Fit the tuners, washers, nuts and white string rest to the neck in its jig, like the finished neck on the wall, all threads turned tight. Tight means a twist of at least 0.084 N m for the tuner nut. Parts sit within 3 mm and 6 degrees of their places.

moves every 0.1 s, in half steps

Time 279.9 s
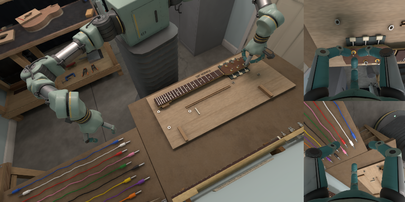C557 R422644306500600500559500581080t500452647i542524647m458524647e368593352 L612665400500600500441500419018t500517632i514491632m485492633e609591469

L527500485500406500500
L527498483500404500500
L527498483500404498500
L525498483500406498500
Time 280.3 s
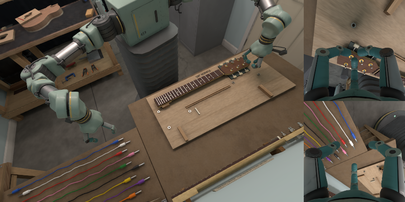C557 R422644306500600500559500581080t500452647i542524647m458524647e368593352 L617666396500600500493500400018t500517632i514491632m485492633e608593466

L525498483500406498500
L525498483498406500500
L527500485500406500500
L527502485500406500500
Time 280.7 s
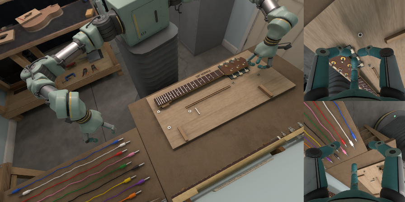C557 R422644306500600500559500581080t500452647i542524647m458524647e368593352 L622666393500600500547500412018t500517632i514491632m485492633e608595462

L527502483500406500500
L525504483500406500500
L525508485500406500500
L523510485500406498500
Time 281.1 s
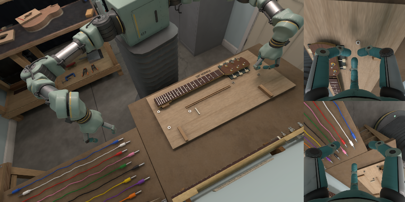C557 R422644306500600500559500581080t500452647i542524647m458524647e368593352 L626667390499600500587501450018t500517632i514491632m485492633e607597458

L519516489500410498500
L512518493500418498500
L506520496498436500500
L504518500498454500500
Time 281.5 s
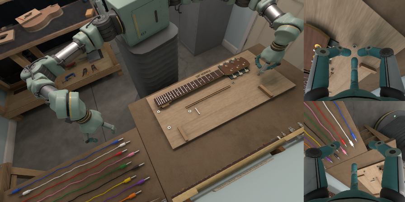C557 R422644306500600500559500581080t500452647i542524647m458524647e368593352 L628671388500600500600500494018t500517632i514491632m485492633e606601455

hold
L500504502500490500500
hold
hold
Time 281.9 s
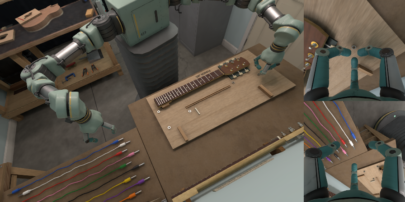C557 R422644306500600500559500581080t500452647i542524647m458524647e368593352 L629672388500600500600500501018t500517632i514491632m485492633e605602455

hold
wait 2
L498512504500498500500
L498526506
L496540506
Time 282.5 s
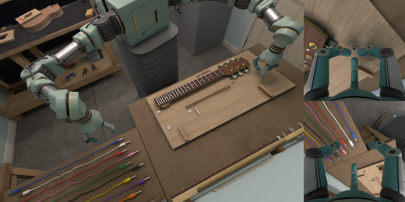C557 R422644306500600500559500581080t500452647i542524647m458524647e368593352 L628675388500600500600500502018t500517632i514491632m485492633e605603454

L498542504
L498538502
L500528502
L500516502
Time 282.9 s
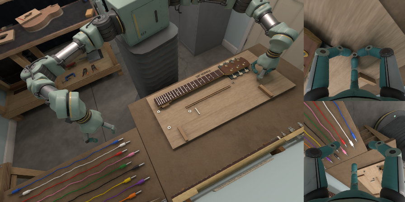C557 R422644306500600500559500581080t500452647i542524647m458524647e368593352 L628681388500600500600500502018t500517632i514491632m485492633e605607454

Lt500496500i497502500m504502500
Lt500495500i496503500
Lm504502500
Lt500496500i496503500m504502500
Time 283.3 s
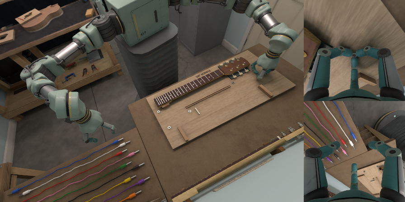C557 R422644306500600500559500581080t500452647i542524647m458524647e368593352 L628681388500600500600500502011t500513632i512493633m488493633e604607453

Lt500501500i499500500m501500500
Lt500499499i497501498m503501498
hold
Lt500498499i497502498m503502498
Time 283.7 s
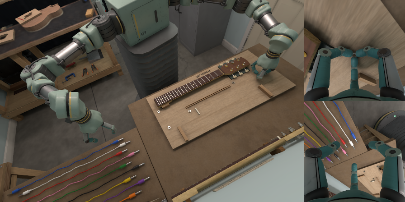C557 R422644306500600500559500581080t500452647i542524647m458524647e368593352 L628681388500600500600500502010t500513632i511493632m489493632e604607453

hold
hold
L500494504
L500484504500498500500
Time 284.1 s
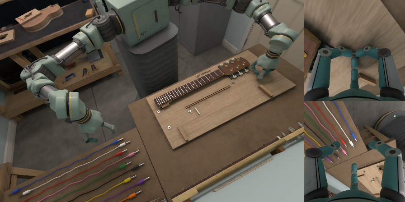C557 R422644306500600500559500581080t500452647i542524647m458524647e368593352 L628681388500600500600500502010t500513632i511494632m489494632e604607454

L500466504500492500500
L498448506500480500500
L488434507500454500500
L475432513500430500500
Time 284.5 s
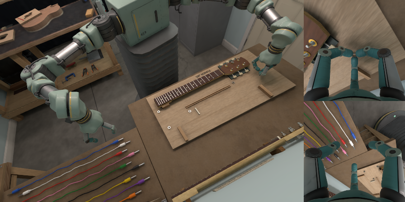C557 R422644306500600500559500581080t500452647i542524647m458524647e368593352 L627673389500600500598500518010t500513632i511494632m489494632e605604455

L461440518500414500500
L449454525500408500500
L438470531500406500500
L432480533500404500500
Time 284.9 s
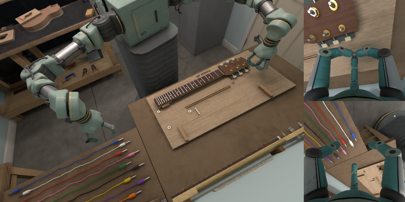C557 R422644306500600500559500581080t500452647i542524647m458524647e368593352 L619666393500600500575500566010t500513632i511494632m489494632e607601462

L430490534500404500500
L430492532500406502500
L432496531500410502500
L438496529500416502500
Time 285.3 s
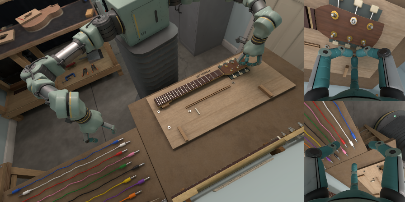C557 R422644306500600500559500581080t500452647i542524647m458524647e368593352 L607665398500600500530500595010t500513632i511494632m489494632e608603468

L453500524500434500500
L467502516500454500500
L483502511500474500500
L492500506
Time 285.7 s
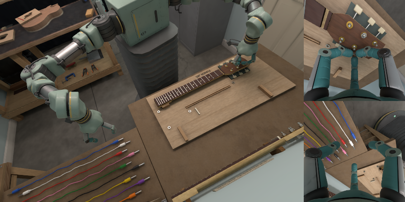C557 R422644306500600500559500581080t500452647i542524647m458524647e368593352 L601665400501600500504500600010t500513632i511494632m489494632e608606471

hold
hold
hold
Lt500498498i498502499m502501499
hold
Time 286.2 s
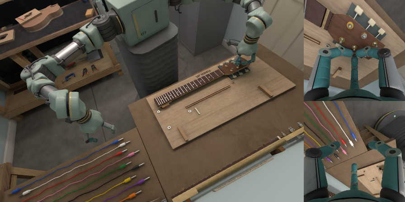C557 R422644306500600500559500581080t500452647i542524647m458524647e368593352 L601665400500600500503500600010t500512632i511494632m489494632e608606471

hold
L500500502
L500504502
L498510502
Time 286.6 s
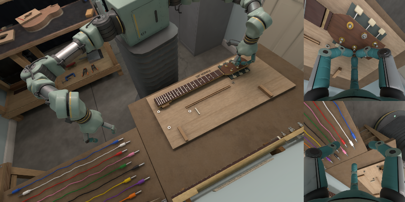C557 R422644306500600500559500581080t500452647i542524647m458524647e368593352 L601666400500600500503500600010t500512631i511494633m489494632e608606471

L498512502
L500512502
L500510502
L500510502
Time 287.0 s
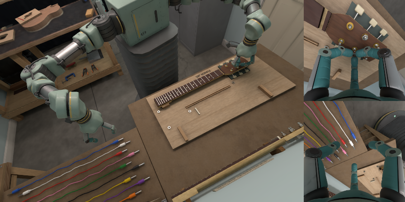C557 R422644306500600500559500581080t500452647i542524647m458524647e368593352 L601668400500600500503500600010t500512631i511494633m489494632e608607471

L500508502
L500508502
L500508502
L500508502
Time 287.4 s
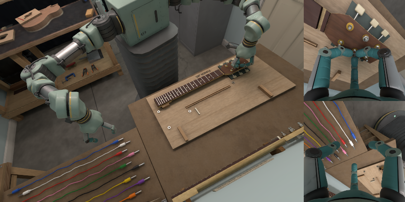C557 R422644306500600500559500581080t500452647i542524647m458524647e368593352 L601670400500600500503500600010t500512631i511494633m489494632e608608471

L500506502
L500506502
L500506502
L500506504
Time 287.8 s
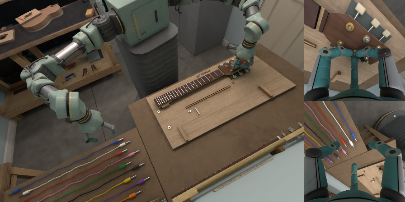C557 R422644306500600500559500581080t500452647i542524647m458524647e368593352 L601671400500600500503500600009t500512631i511494632m489494632e608609471

hold
L498504504
hold
hold
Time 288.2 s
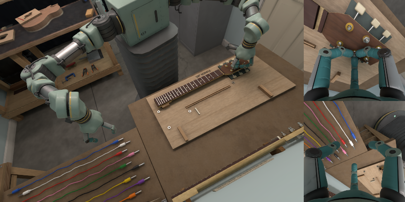C557 R422644306500600500559500581080t500452647i542524647m458524647e368593352 L601672400500600500503500600009t500512631i510494632m488494632e608610471

L500496502
hold
hold
hold
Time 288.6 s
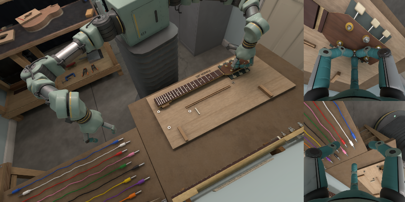C557 R422644306500600500559500581080t500452647i542524647m458524647e368593352 L601671400500600500503500600009t500512631i511494632m488494632e608609471

hold
hold
L498496502t500499500i499501499m501501499
L498494502t500501500i499500500m501500500
Li501499500m499499500
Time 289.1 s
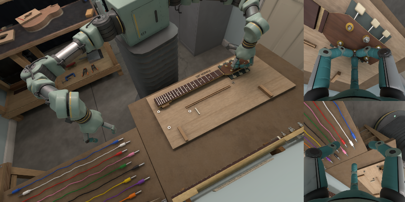C557 R422644306500600500559500581080t500452647i542524647m458524647e368593352 L601671400500600500503500600010t500513632i511494633m488494633e608609471

L500496504
L500500504
L502504504t500497501m504502500
Lt500496501
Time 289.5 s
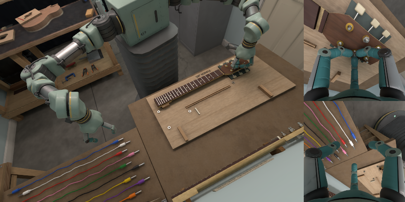C557 R422644306500600500559500581080t500452647i542524647m458524647e368593352 L601671400500600500503500600010t500513632i511493632m488494633e608609471

L500502502t500498501m502501500
Lt500499498i497503498m503501497
L498500502500508500500t500498497i495503497m504503496
L500500502500544502500t500497498i495503498m505503497
